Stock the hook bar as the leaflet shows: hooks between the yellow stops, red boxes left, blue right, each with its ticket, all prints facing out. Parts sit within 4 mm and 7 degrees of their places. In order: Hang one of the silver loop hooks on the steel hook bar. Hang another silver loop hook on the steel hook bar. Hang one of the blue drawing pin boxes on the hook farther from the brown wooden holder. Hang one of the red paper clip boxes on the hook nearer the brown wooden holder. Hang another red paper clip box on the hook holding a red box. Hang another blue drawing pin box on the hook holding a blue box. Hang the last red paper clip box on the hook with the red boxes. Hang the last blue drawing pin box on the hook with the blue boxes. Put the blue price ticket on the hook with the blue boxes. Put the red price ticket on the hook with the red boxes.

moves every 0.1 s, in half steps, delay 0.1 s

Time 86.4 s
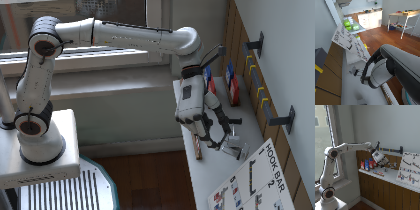C546 R545780489559575469454500411030t521532676i521603677m509562590r486559581l469559573e418731542

R486438512498464494500t502533491i505466491r500502499
R489438512499464496500
R491438511499466496500t502532491i505467491
R491436511498466494500i504468492r500501499
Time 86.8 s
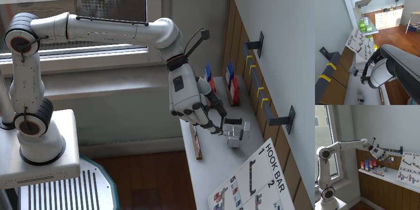C546 R544767492568572486480500402030t521532676i521603678m509564589r486561580l469560572e402727541

R491434511499464496500
R495428513499464496500
R505422511499472496500t503531492i505469492
R517418507499482496500t503530492i505470492
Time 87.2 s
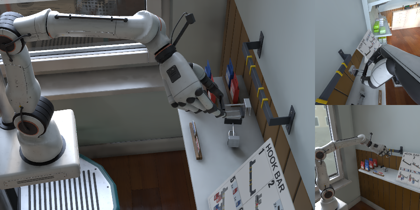C546 R543752496571570504506500400030t521532676i521603678m509564589r486561579l469560572e391726542

R526428506499490498500t502529493i504471493
R522444504
R515464504t503530492i503469492
R506484501500500497500
